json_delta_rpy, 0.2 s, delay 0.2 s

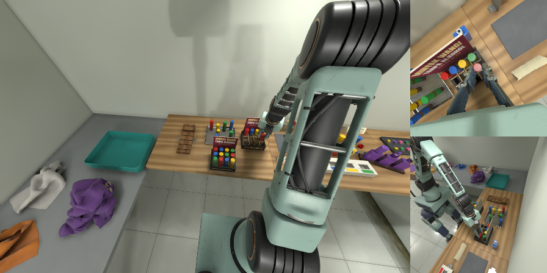R 544 -125 93, 29 -11 -95, -33 -94 0, 21. Base. Camera -3 144 680, 65 7 -76, 11 -99 0

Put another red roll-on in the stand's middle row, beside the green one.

{"arm": {"rotation": {"roll": -0.2, "pitch": 0.1, "yaw": 0.0}, "grip": 0.26}}
